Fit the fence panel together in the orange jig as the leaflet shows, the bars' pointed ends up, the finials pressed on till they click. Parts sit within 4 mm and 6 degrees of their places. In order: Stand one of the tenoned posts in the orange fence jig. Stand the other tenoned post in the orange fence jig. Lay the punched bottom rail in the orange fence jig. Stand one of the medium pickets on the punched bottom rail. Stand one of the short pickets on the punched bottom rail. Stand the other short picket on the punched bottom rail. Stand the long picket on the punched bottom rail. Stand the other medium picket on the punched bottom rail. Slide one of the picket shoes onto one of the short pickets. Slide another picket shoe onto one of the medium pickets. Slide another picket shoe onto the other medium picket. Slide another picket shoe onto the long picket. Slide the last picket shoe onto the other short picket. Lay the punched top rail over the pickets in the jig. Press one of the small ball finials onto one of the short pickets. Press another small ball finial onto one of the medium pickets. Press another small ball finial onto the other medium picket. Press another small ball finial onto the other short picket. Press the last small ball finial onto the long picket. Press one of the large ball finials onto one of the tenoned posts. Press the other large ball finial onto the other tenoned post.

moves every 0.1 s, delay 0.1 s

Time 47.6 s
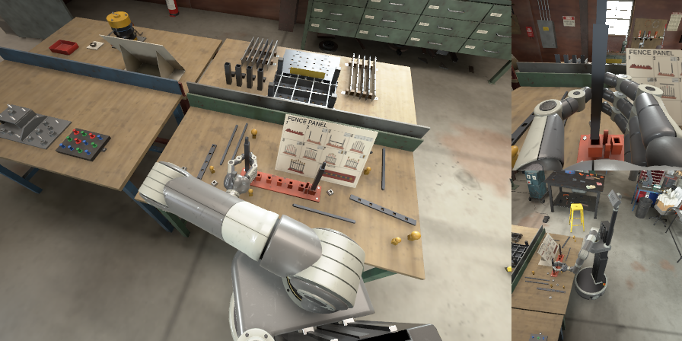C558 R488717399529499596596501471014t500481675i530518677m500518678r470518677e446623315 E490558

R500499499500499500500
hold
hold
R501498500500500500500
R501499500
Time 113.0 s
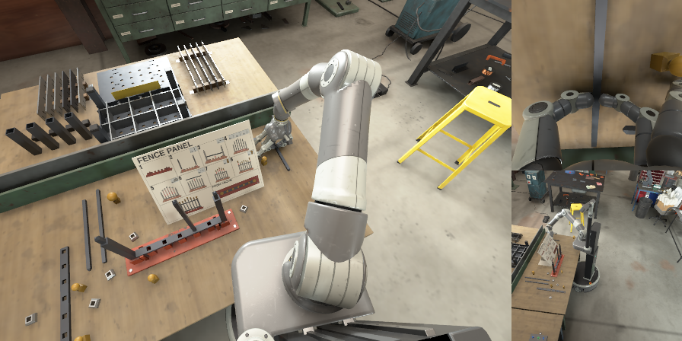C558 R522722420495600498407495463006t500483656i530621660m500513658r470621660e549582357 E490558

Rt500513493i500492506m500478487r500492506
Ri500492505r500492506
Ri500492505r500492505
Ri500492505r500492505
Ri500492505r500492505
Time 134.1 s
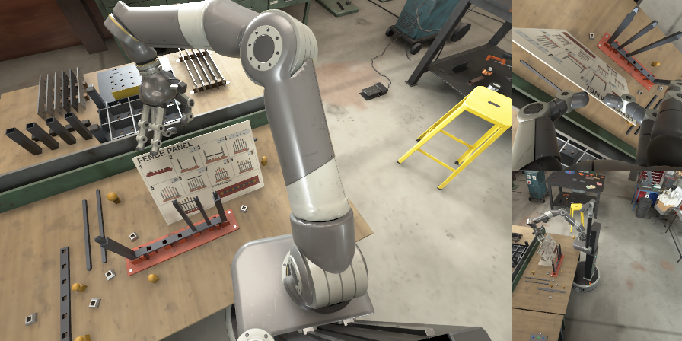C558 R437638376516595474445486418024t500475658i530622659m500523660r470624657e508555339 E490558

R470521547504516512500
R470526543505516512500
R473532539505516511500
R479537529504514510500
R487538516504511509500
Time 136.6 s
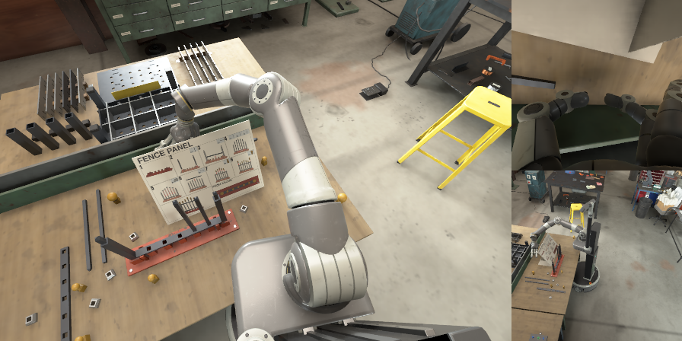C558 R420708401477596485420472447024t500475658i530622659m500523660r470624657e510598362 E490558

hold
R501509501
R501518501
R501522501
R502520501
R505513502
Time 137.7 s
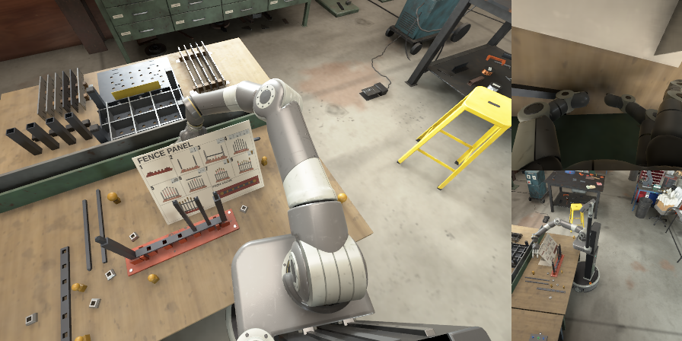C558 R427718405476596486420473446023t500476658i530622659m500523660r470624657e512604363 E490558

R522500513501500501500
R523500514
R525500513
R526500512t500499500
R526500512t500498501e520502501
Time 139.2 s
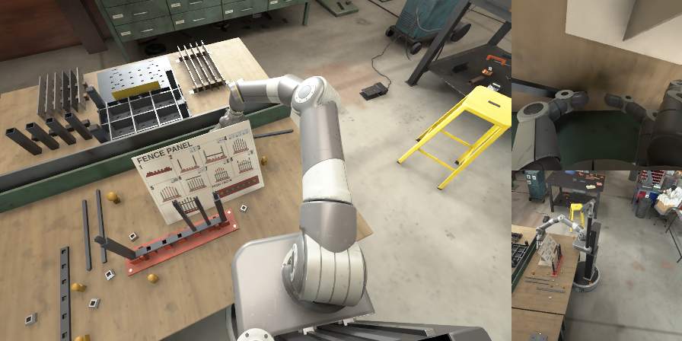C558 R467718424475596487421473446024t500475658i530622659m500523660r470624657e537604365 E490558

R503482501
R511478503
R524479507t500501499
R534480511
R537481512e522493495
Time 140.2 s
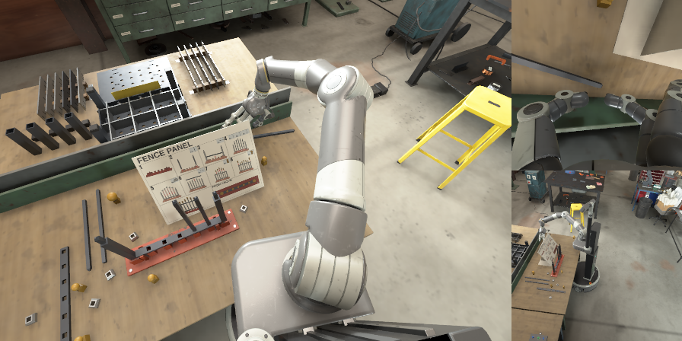C558 R493700433475596488421472446024t500475658i530622659m500523660r470624657e551594361 E490558

R503499501
hold
hold
R502496498500504499500
R505491497499508499500
R509489494497513498500
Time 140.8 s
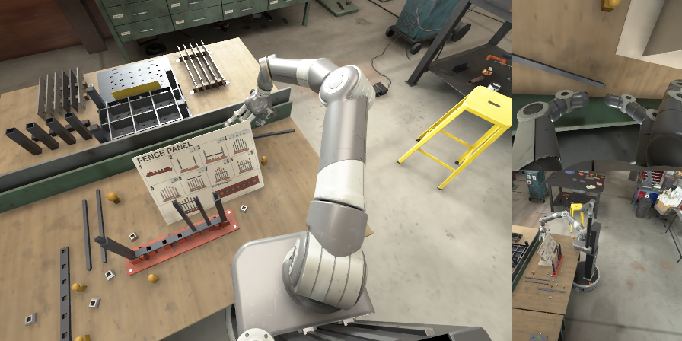C558 R495699433476596488419473448024t500475658i530622659m500523660r470624657e552593360 E490558

R512490492496518497500
R515490491495522496500
R517490490494525496500
R518491489494527496500
R517492489494527496500e509483490
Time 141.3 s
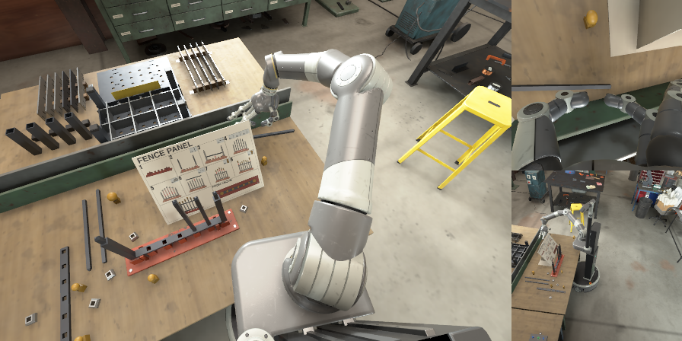C558 R502693429477597489405475482024t500475658i530622659m500523660r470624657e556583356 E490558

R516492490494526496500e508486491
R516493492495526496500
R515495493495527496500
R515495493494527496500
R515495495495526496500
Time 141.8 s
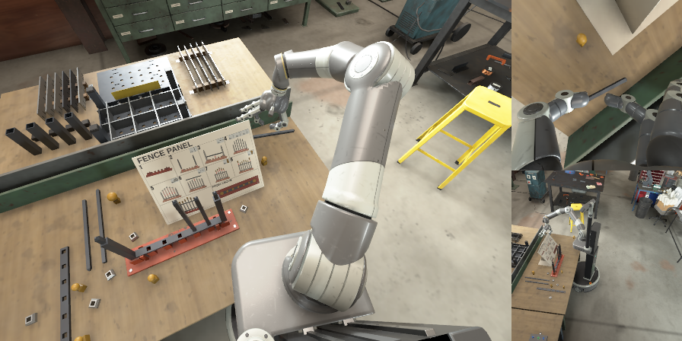C558 R511689424479597491408484535024t500475658i530622659m500523660r470624657e560574351 E490558

R514497496495526496500
R513498497495527496500
R512498498495527496500
R512499498495526496500
R511499498496526496500
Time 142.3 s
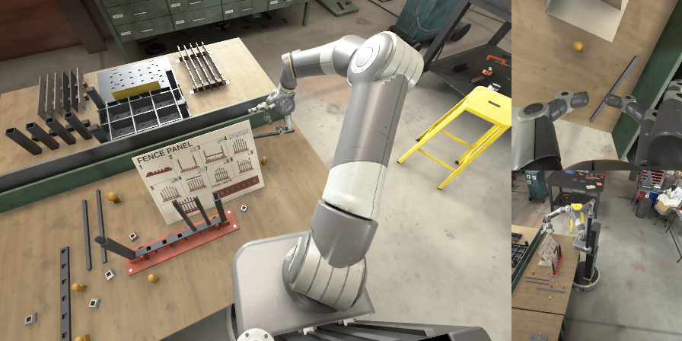C558 R518688422482598491437495577024t500475658i530622659m500523660r470624657e558568348 E490558

R511499500496527496500
R511500500496527496500
R510501501496527497500
R509501501497527497500e497497499
R510501501497527496500e497497499
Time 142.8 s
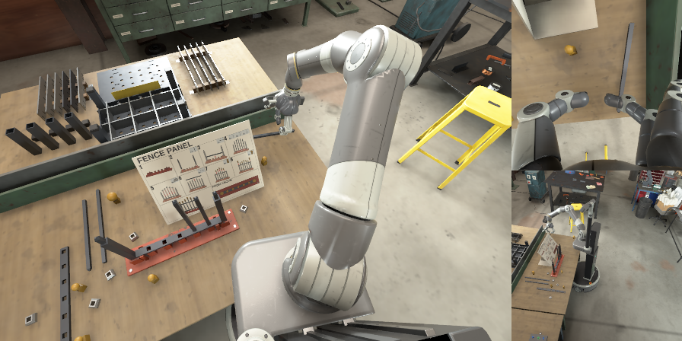C558 R524688421484598492484505599024t500475658i530622659m500523660r470624657e554565347 E490558

R510501501496527496500
R509502502497527497500
R508502503497527497500
R508502503497527496500
R507502503497526496500
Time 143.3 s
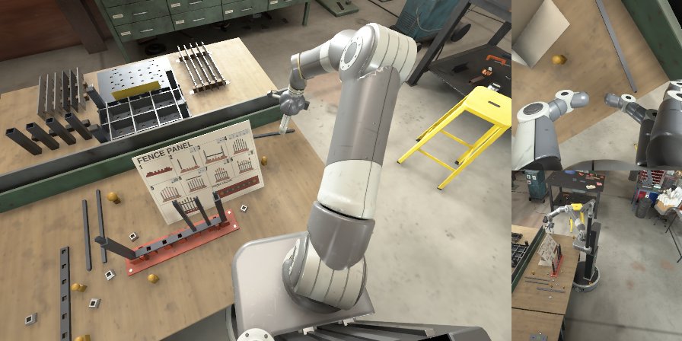C558 R530689422487599493537511592024t500475658i530622659m500523660r470624657e551564347 E490558

R507503503498526497500
R508503504498527497500
R508503504498527497500
R506504504498527497500
R507504505498527496500
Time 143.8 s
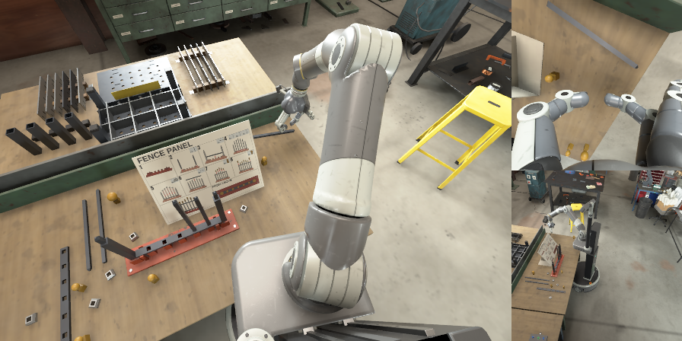C558 R534690424489599494578512561024t500475658i530622659m500523660r470624657e546564348 E490558

R506504505498527497500
R506505505498527497500
R506506506498527497500e493506505
R505506507499527497500e493507505
R505506508499527497500e491507505
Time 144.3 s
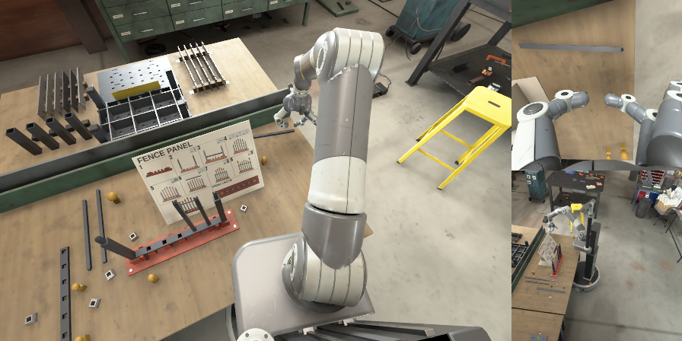C558 R537693427492600494599508512024t500475658i530622659m500523660r470624657e541567351 E490558

R504506508499527497500e490509507
R504507509499527496500e489510507
R504508510499527496500
R503509510499527497500
R502509511500527497500
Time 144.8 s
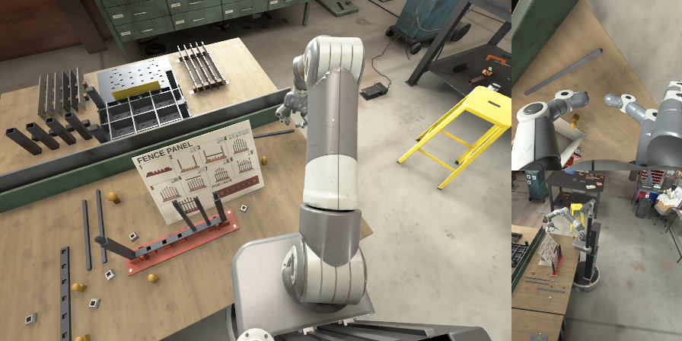C558 R540697432496600495592502461024t500475658i530622659m500523660r470624657e536572354 E490558

R502510512500527497500
R502510513500527497500
R502511513500527497500
R501512513500527497500
R502514512500526497500
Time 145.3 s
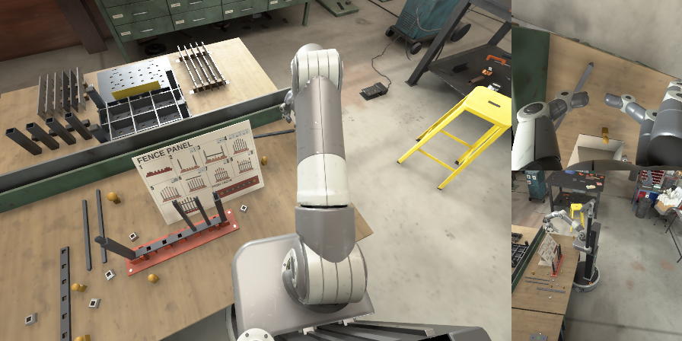C558 R541702439498600495559497419024t500475658i530622659m500523660r470624657e530582359 E490558

R501515511500523497500
R502515510501519498500
R501515507501513499500
R501514503501507499500
R500508501500503499500
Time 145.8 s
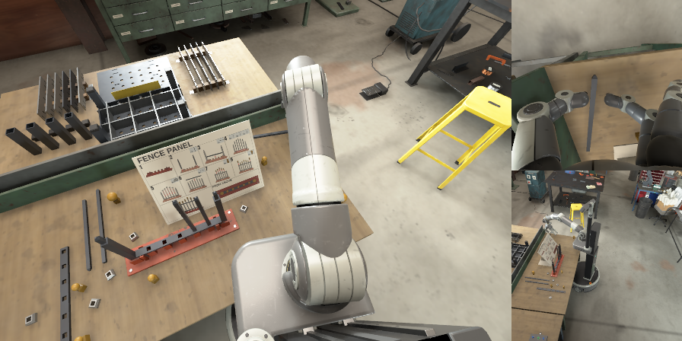C558 R542710444500600495523495403024t500475658i530622659m500523660r470624657e527593363 E490558

hold
R500500500
hold
R500501500
R500506500
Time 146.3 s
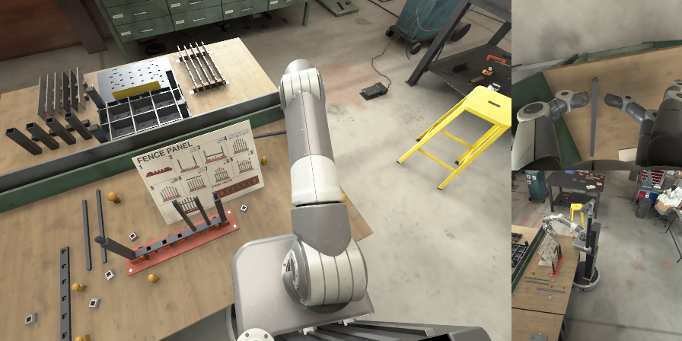C558 R542713445501600495520495402024t500475658i530622659m500523660r470624657e526596363 E490558

R501512500
R501516500
R501517501501500500500
R500516500
R500512500
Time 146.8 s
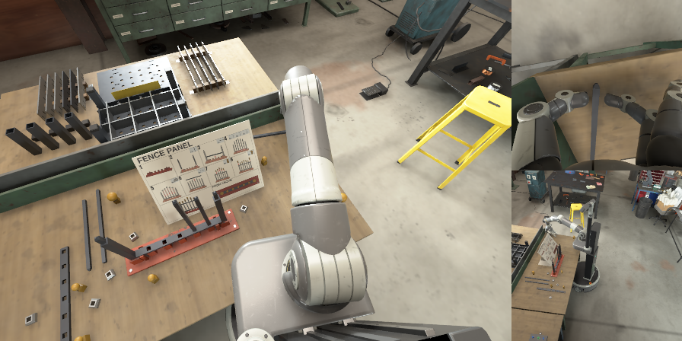C558 R543720445501600495520495402024t500475658i530622659m500523660r470624657e527600364 E490558

R500506500
hold
Rt500500501
hold
Rt500503501i500502498m500496500
Rt500504501
Rm500495501
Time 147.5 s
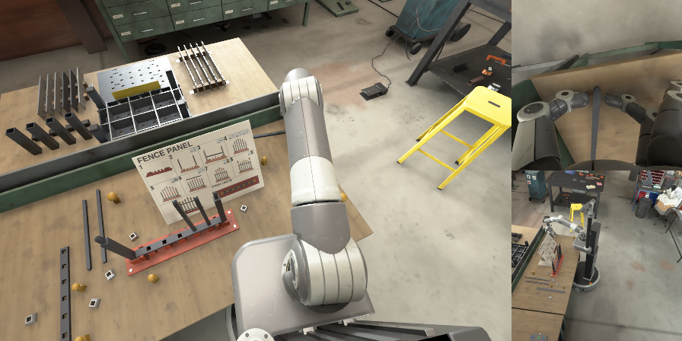C558 R542722445501600496520496402023t500476657i530622659m500522660r470624657e527602365 E490558

Rt500503500i500503497m500495500
Rt500503500m500495500
Rm500495500
Rt500503501m500498500
Rt500503501m500501500
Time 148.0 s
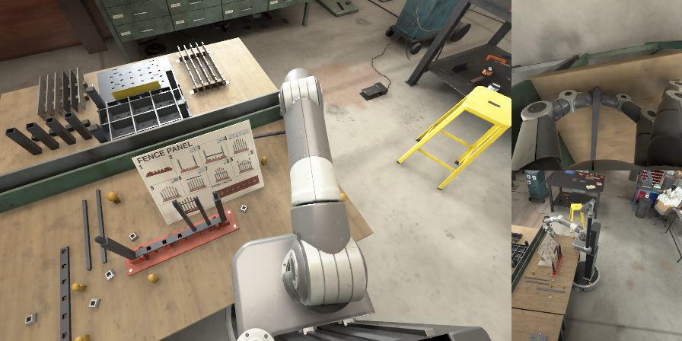C558 R542722445501600496520496402011t500481657i530621660m500515660r470624657e527602365 E490558

Rt500501500m500496498
Rt500506496i500501499m500486492r500497503
Rt500511493i500497502m500477486r500493506
Rt500513492i500493505m500476485r500492506
Rt500514492i500493505m500477485r500492506
Ri500495503r500492506
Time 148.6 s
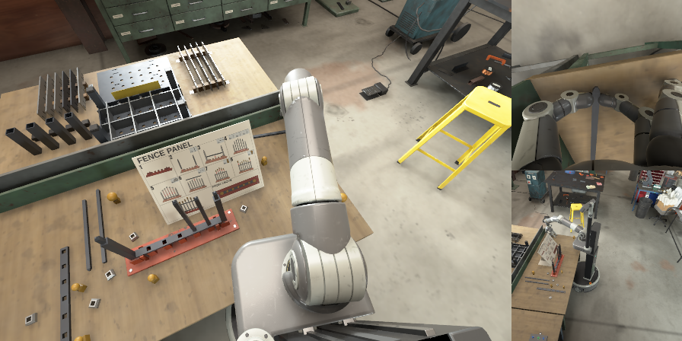C558 R542722445501600496520495402006t500483656i530615665m500512659r470619662e527602365 E490558

Ri500496503r500492505
Rr500492505
R500501501i500497502r500492505
R500500501r500492505
R499492501
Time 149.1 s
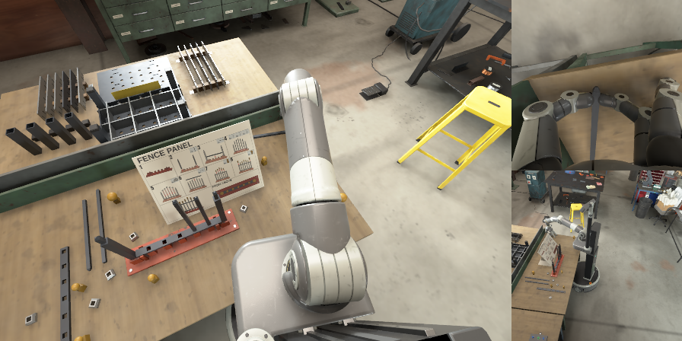C558 R543722445502600494520494402005t500483656i530611668m500512659r470610668e527603365 E490558

R499481502502500499500m500477486r500492505
R498469501502500498500r500492505
R498459499502500496500r500493503e493467493
R498453499502500494500e488464489
R497450499501500492500
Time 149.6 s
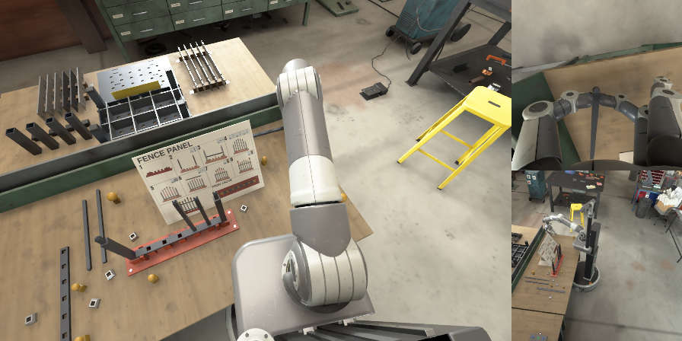C558 R542710445505600496520495402005t500483657i530604673m500512660r470599675e524592362 E490558

R497449499501500491500m500477485r500497501
R497449500502500489500
R498450499502500486500
R497452499502501484500
R496457499503501484500
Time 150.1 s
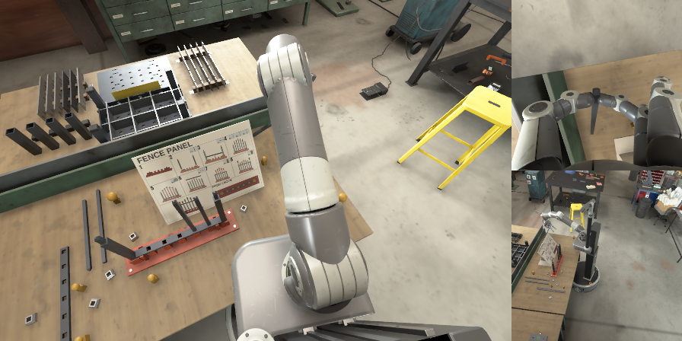C558 R541683444524597501519496402005t500483657i530604673m500512660r470595676e511576354 E490558

R498463500503500483500
R499468500503500483500
R498472500502501484500
R499471500501501489500
R500471500501500494500
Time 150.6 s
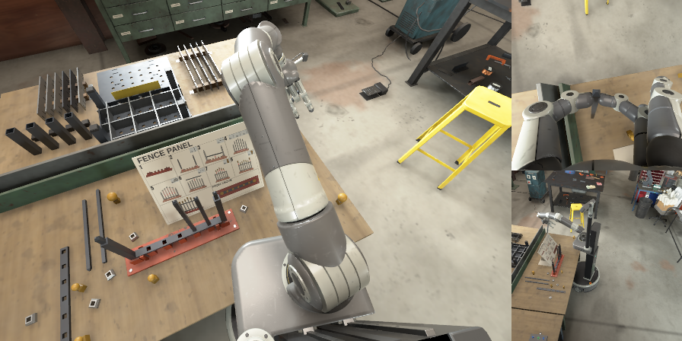C558 R541664444552585506517496402005t500483657i530604673m500512660r470594676e496572347 E490558

R501480499
R499493499
hold
hold
hold
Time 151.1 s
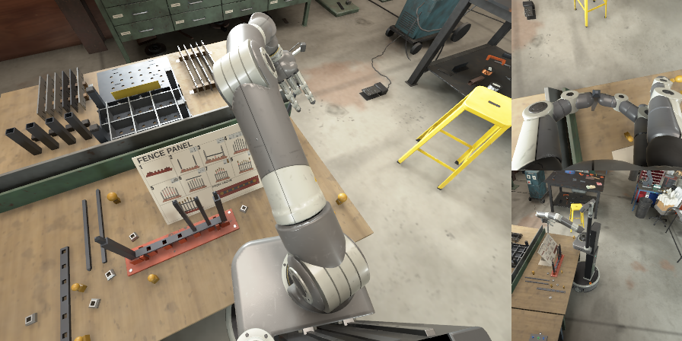C558 R541656444556582507517496402005t500483657i530604673m500512660r470594676e494570345 E490558

hold
R494485500500497500500
R488469500500493499500
R481456498500490499500e499474481
R477453497500488499500
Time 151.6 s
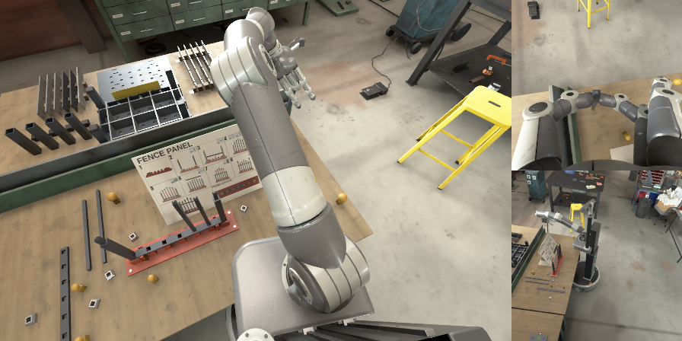C558 R538649444557582510522496403005t500483657i530604673m500512660r470594676e493567342 E490558

R476450498500487499500
R475450497500486499500
R474451497501486499500
R474451497501486499500
R472452496501485499500
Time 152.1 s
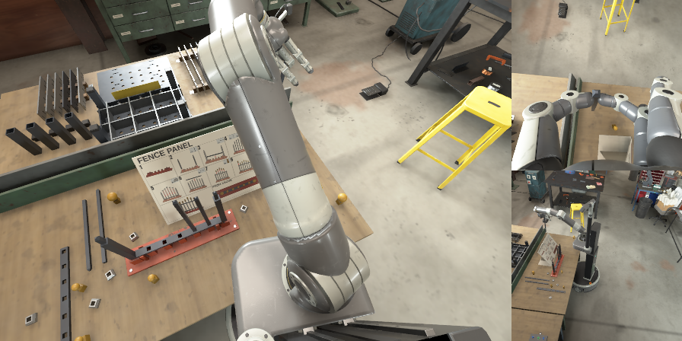C558 R525623443554580525546496411005t500483657i530604673m500512660r470594676e492552329 E490558

R470454495501484499500
R467456493501483499500
R465459492501483499500
R464463490501482499500
R462467489501482499500
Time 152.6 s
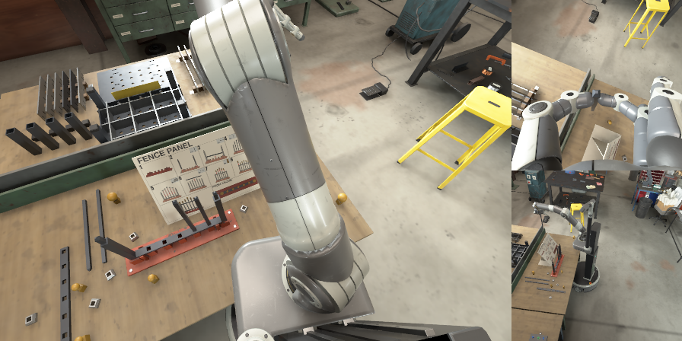C558 R507598441545578542571497430005t500483657i530604673m500512660r470594676e494541314 E490558

R461472487501482500500
R461476486501481500500
R461480484501481500500
R462482482502482500500
R461485482502482500500
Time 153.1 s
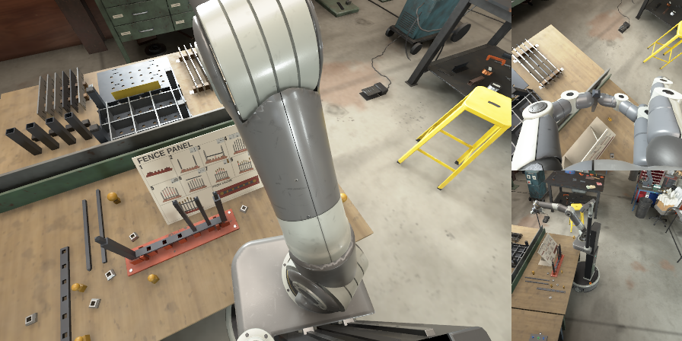C558 R486584434528577557591497459005t500483657i530604673m500512660r470594676e499532301 E490558

R462488481501482500500
R463490479501481500500
R463492478501481501500
R464494477502482501500
R464496477502482501500
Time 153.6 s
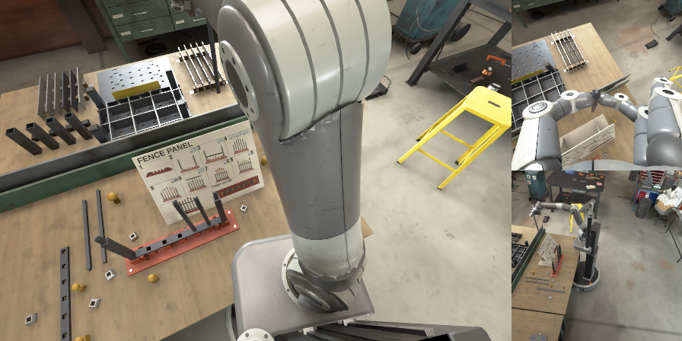C558 R464578424506575566600497494005t500483657i530604673m500512660r470594676e506527291 E490558

R465498475501481501500
R466499473501481501500
R468500471501482501500
R469502470501481501500
R471504468501481501500
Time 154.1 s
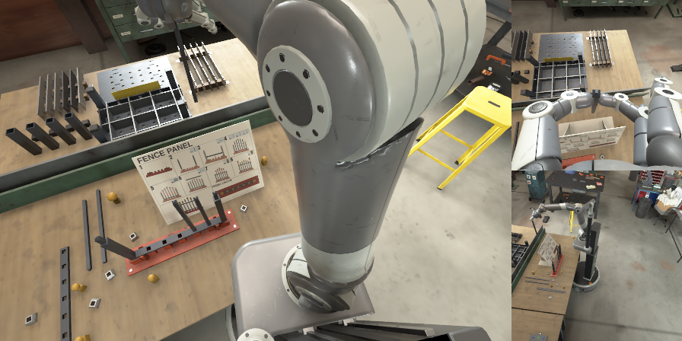C558 R444577410482572567596497528005t500483657i530604673m500512660r470594676e514523283 E490558

R473505467501481501500
R474506465501481502500
R475507465501482502500
R477508464501482502500
R477510462500481501500
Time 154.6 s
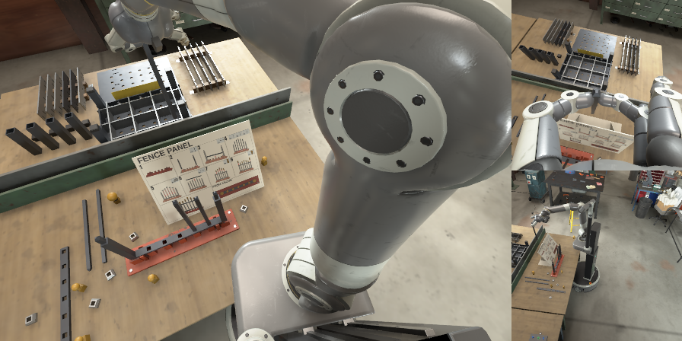C558 R428580391458569559580497560005t500483657i530604673m500512660r470594676e522522277 E490558

R479512461500481501500
R480514460500481502500
R483517458500481502500
R485519457500481502500
R487521456500481502500
